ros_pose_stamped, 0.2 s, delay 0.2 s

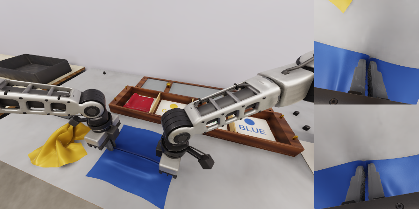R 301 -43 13, 0 0 -100, -95 31 0, 7. L 378 171 13, 0 0 -100, 95 -31 0, 6. Base. Head 0 40. Camera 124 0 430, 77 0 -64, 0 -100 0
right_pose: {position: {x: 0.3012, y: -0.0427, z: 0.0133}, orientation: {x: -0.589, y: 0.808, z: 0.000, w: 0.002}}
right_gripper: {position: 0.0072}
left_pose: {position: {x: 0.3780, y: 0.1710, z: 0.0132}, orientation: {x: 0.808, y: 0.589, z: 0.003, w: 0.000}}
left_gripper: {position: 0.0059}
base: {forward: 0.0000, left: 0.0000, turn_left: 0.000}
head: {pan: 0.000, tilt: 0.698}

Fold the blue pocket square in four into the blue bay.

right_pose: {position: {x: 0.3023, y: -0.0436, z: 0.0243}, orientation: {x: -0.588, y: 0.809, z: -0.002, w: 0.001}}
right_gripper: {position: 0.0079}
left_pose: {position: {x: 0.3771, y: 0.1720, z: 0.0242}, orientation: {x: 0.807, y: 0.590, z: 0.001, w: -0.002}}
left_gripper: {position: 0.0073}
